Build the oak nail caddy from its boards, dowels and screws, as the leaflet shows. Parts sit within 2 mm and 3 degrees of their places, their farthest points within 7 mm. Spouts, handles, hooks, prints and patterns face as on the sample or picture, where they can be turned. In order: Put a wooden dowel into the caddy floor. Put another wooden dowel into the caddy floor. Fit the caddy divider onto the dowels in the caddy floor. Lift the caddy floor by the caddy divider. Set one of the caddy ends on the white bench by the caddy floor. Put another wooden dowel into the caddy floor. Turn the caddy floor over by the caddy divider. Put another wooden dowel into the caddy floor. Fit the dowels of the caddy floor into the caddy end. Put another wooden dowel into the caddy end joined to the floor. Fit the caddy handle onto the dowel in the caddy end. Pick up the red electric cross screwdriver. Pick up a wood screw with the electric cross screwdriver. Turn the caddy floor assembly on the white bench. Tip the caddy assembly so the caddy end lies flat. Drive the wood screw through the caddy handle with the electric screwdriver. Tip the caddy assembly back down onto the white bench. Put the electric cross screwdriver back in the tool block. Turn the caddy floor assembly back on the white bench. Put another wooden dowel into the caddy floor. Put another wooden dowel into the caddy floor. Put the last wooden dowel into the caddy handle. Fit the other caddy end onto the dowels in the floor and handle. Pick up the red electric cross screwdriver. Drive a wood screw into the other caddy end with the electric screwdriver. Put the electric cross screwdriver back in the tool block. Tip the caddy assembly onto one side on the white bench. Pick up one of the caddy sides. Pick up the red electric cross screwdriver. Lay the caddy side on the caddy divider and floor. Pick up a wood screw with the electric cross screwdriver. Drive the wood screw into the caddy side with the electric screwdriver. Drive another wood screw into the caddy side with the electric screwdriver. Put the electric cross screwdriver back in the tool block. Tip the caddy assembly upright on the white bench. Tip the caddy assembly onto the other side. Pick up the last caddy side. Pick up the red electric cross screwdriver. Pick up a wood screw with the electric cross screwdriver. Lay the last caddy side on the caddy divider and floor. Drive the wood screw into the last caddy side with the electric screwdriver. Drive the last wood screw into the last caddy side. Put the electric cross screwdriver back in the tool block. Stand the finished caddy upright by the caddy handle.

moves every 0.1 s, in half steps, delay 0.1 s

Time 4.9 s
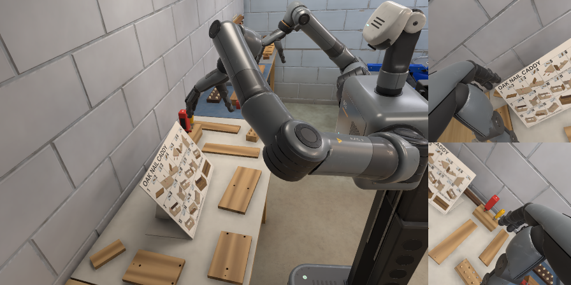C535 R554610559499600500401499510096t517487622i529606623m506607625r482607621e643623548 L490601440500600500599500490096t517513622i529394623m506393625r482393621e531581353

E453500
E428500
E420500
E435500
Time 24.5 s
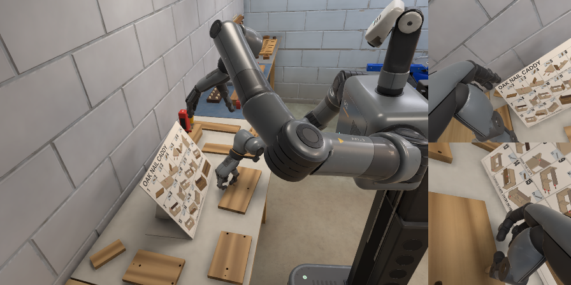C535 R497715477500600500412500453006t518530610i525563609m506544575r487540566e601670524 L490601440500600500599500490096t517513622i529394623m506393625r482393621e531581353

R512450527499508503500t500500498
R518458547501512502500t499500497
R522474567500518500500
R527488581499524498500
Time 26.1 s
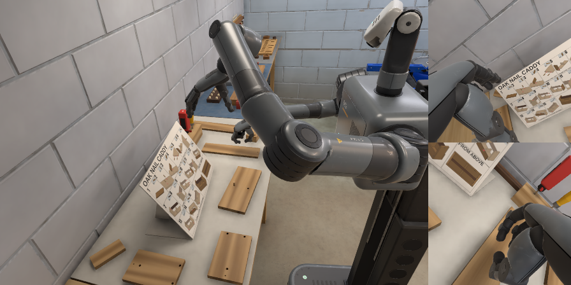C535 R520703545499600500401499517007t517530608i525563609m506544575r487540567e635660533 L490601440500600500599500490096t517513622i529394623m506393625r482393621e531581353

R530496590500526500500
R530496590502526499500
R529502584502524499500
R524510571500520500500
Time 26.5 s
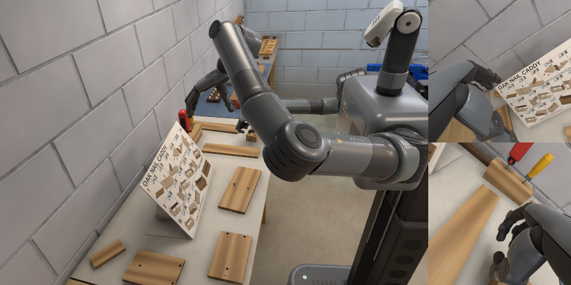C535 R526702562499600500406499533007t517530608i525563609m506544575r487540567e637658533 L490601440500600500599500490096t517513622i529394623m506393625r482393621e531581353

R518518551500514500500
R512524530502508499500
R505526513502504499500
R500520504
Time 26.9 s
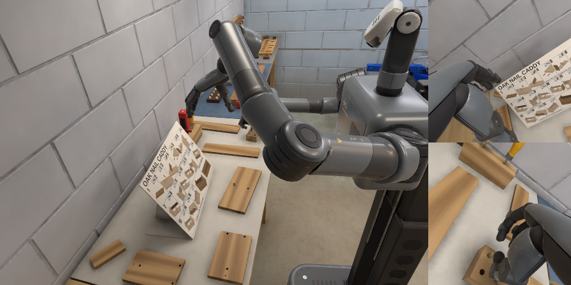C535 R530706574499600500410499544007t517530608i525563609m506544575r487540567e637659532 L490601440500600500599500490096t517513622i529394623m506393625r482393621e531581353

R500512500
hold
hold
hold
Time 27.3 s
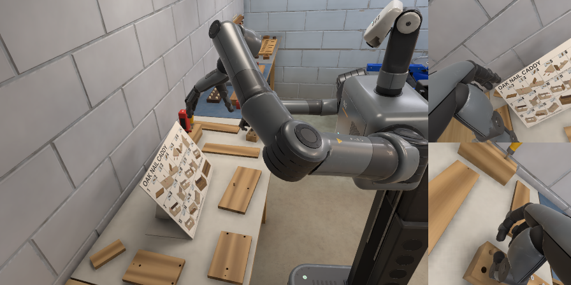C535 R530709575499600500410499544007t517530608i525563609m506544575r487540567e637660532 L490601440500600500599500490096t517513622i529394623m506393625r482393621e531581353

R500502500
R500506500
R498510501500502500500
R499514503
R501514502
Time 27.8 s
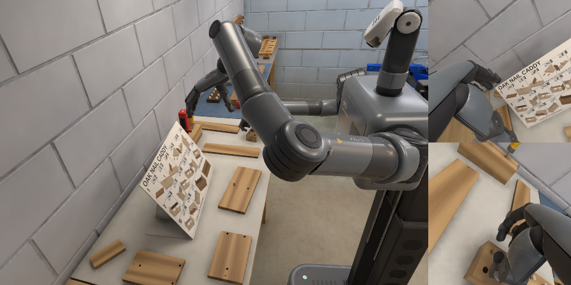C535 R530711575499600500411499545007t517530608i525563609m506544575r487540567e636660531 L490601440500600500599500490096t517513622i529394623m506393625r482393621e531581353

R502514499
R500514500
R500512500
R500510500
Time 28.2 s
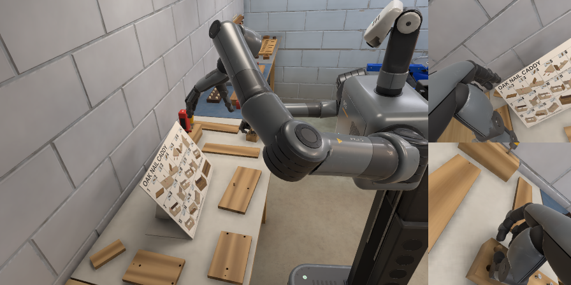C535 R530714575499600500411499545007t517530608i525563609m506544575r487540567e636661531 L490601440500600500599500490096t517513622i529394623m506393625r482393621e531581353

R500506500
hold
R500504500
hold
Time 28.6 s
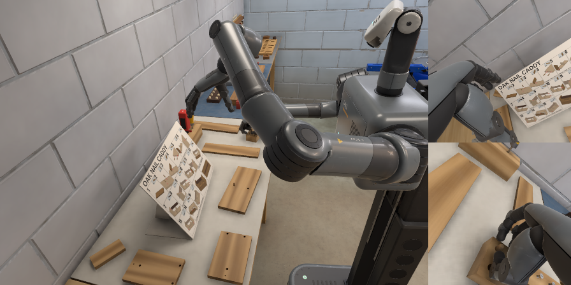C535 R530714575499600500411499545007t517530607i525563609m506544575r487540567e636661530 L490601439500600500599500490096t517513622i529394623m506393625r482393621e531581353

hold
Ri500500501
hold
hold
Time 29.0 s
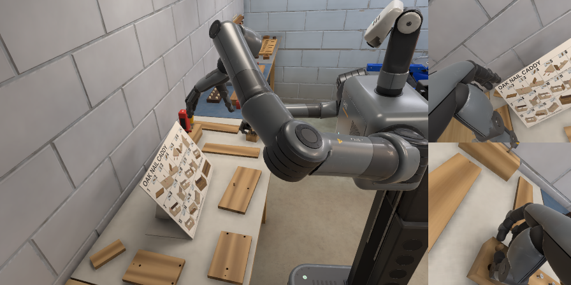C535 R530714575499600500411499545007t517530607i525562609m506544575r487540567e636661530 L490601439500600500599500490096t517513622i529394623m506393625r482393621e531581353

Rt499500501
hold
hold
Rt500504500i500496500
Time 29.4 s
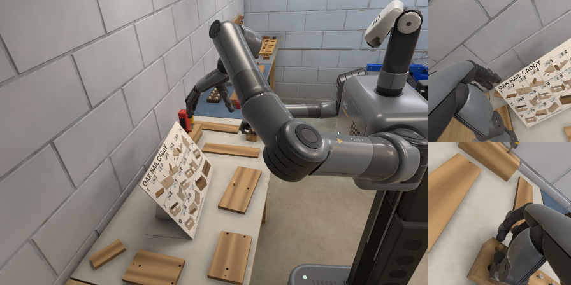C535 R530714575499600500411499545006t517530607i525562609m506544575r487540567e636661530 L490601439500600500599500490096t517513622i529394623m506393625r482393621e531581353

Ri499495500
Rt500504500
Ri499495500
R502502499t500502500i500495500
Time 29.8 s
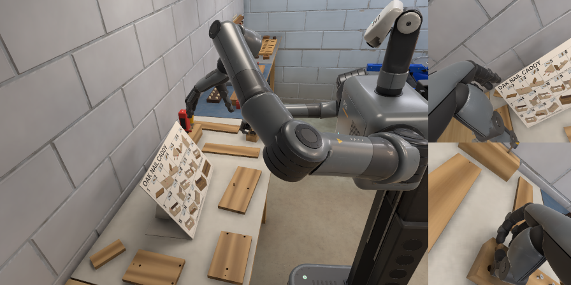C535 R530714575499600500411499545000t517534607i525557609m506544575r487540567e636661530 L490601439500600500599500490096t517513622i529394623m506393625r482393621e531581353

Rt500502500
Rt500499500i500500499
Rt501501499i500499499m500500499r500500499
Rt501503498i500497498m500500497r500500497
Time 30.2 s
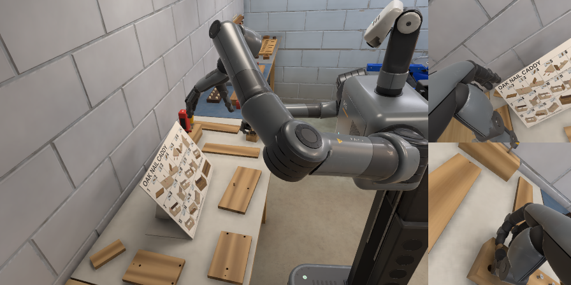C535 R530714575499600500411499545000t517534607i525555608m506544575r487540566e636661530 L490601440500600500599500490096t517513622i529394623m506393625r482393621e531581353

hold
Ri500496499m500500497r500500497
Rt501503499m500500497r500500497
Rm500500497r500500497
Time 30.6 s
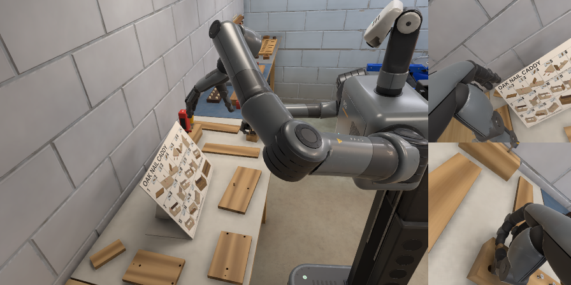C535 R530715575499600500411499545000t517535606i525554608m506544571r487540563e636661530 L490601440500600500599500490096t517513622i529394623m506393625r482393621e531581353

R500500500t501504499m500500497r500500497
Rm500500497r500500497
hold
Ri500496499m500500497r500501498
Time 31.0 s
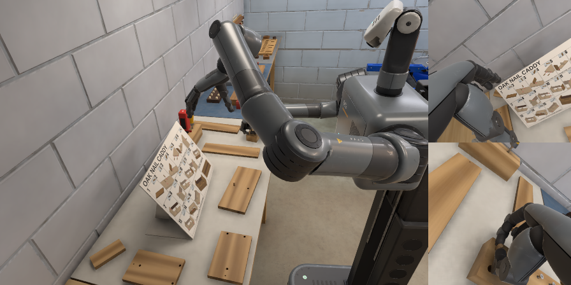C535 R530714575499600500411499545000t517535607i525554608m506544567r487540559e636661530 L490601440500600500599500490096t517513622i529394623m506393625r482393621e531581353

hold
hold
R500500500m500501498r500501499
R500498500
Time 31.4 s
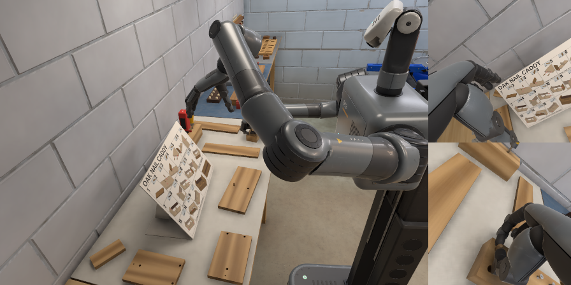C535 R530714575499600500411499545000t517535607i525553609m506544565r487541558e636661530 L490601440500600500599500490096t517513622i529394623m506393625r482393621e531581353

R500492500
R500486500i500497498r500501499
R500480500
R502474499
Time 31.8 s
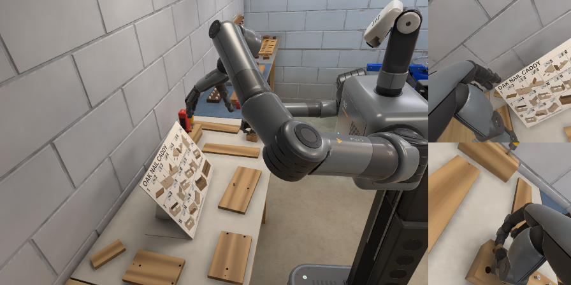C535 R530712575499600500411499545000t517535607i525553609m506545564r486542557e636661531 L490601440500600500599500490096t517513622i529394623m506393625r482393621e531581353

R500468496500498500500t500503499i500498499
R497466486500494500500t500502499i500499499m500500502r500500502
R496470466500488500500m500499503r500499503
R493480445500480500500m500499503r500499503
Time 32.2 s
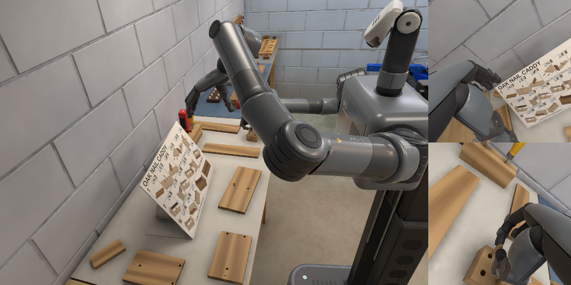C535 R530705571499600500409499541000t517535607i525554609m506544565r487542558e638659532 L490601440500600500599500490096t517513622i529394623m506393625r482393621e531581353

R490490422500470500500m500500503r500499503
R489496406500464500500
R489498402498464501500
R488500400498464501500
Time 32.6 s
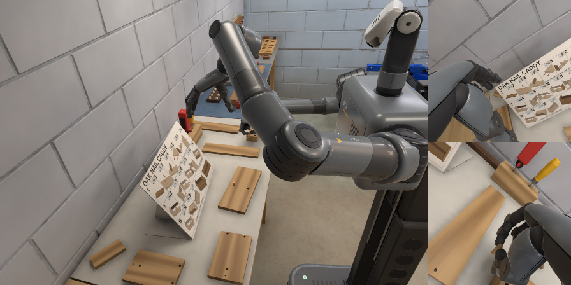C535 R527703552499600500402499517000t517535607i525554609m506544568r487541561e640657532 L490601440500600500599500490096t517513622i529394623m506393625r482393621e531581353

R487502398500462500500
R487502398499462498500
R488500400497462499500
R488500400498462501500
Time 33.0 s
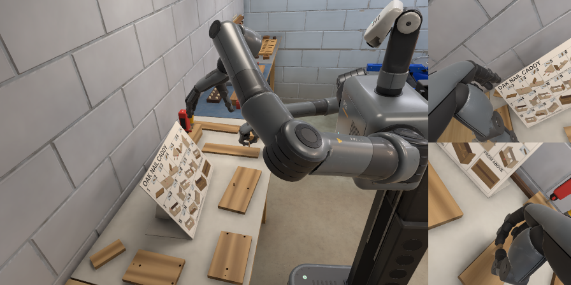C535 R525704530499600500401499488000t517535607i525554609m506544568r487541561e639656534 L490601440500600500599500490096t517513622i529394623m506393625r482393621e531581353

R488500400498462501500t501503499i500497498
R487500398498464501500m500500499r500500499
R487502398500464500500t501504499i500496498m500500498r500501498
R487500398500462500500t501502499i500498499
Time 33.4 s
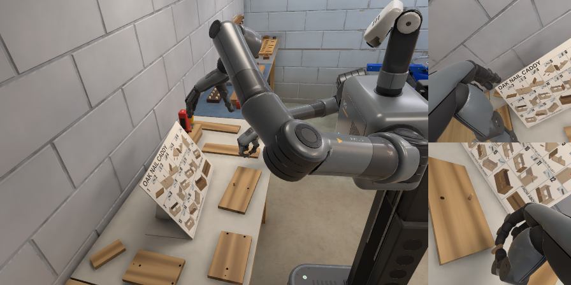C535 R522704508499600500408499461000t517535607i525554608m506544567r487542560e632657536 L490601440500600500599500490096t517513622i529394623m506393625r482393621e531581353

R486500401498462501500t501503499r500500499
R488502400498462501500i500497499
R489502402500464500500t501504499m500500499
R488506414500468500500i499496498r500500499
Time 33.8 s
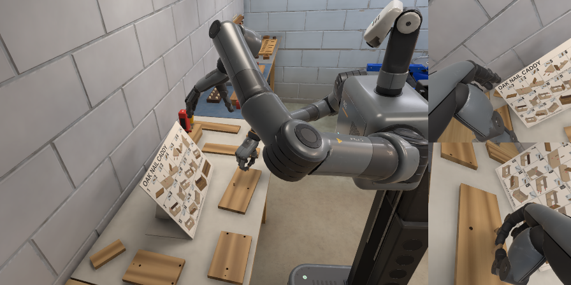C535 R519705488499600500421499439000t517535607i525554608m506544566r487542559e623659537 L490601440500600500599500490096t517513622i529394623m506393625r482393621e531581353

R491516432497474499500m500500498r500501498
R495524453497482499500t501505498
R498530476t501504498
R500530491t501502499i500497499
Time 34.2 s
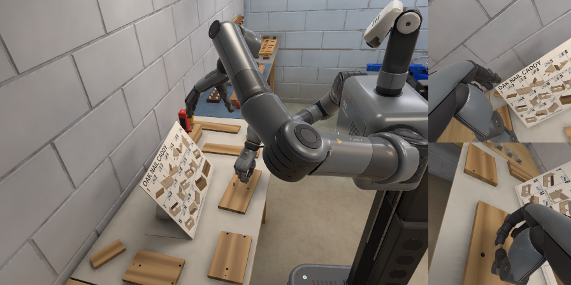C535 R518709475499600500432500426000t517536607i525554609m506544564r486543557e613662535 L490601439500600500599500490096t517513622i529394623m506393625r482393621e531581353

R501522497i500498499m500500502r500499502
R501514502m500500503r500499503
hold
hold
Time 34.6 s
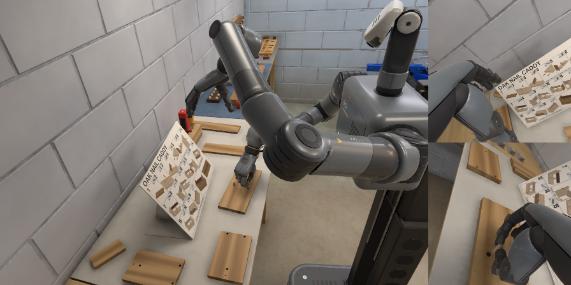C535 R518713475499600500432499427000t517535607i525554609m506544567r487542560e613664533 L490601440500600500599500490096t517513622i529394623m506393625r482393621e531581353

hold
R500500500498498501500m500500501r500500501
R498502501496498500500
R499506503492500498500
R499508503489500497500
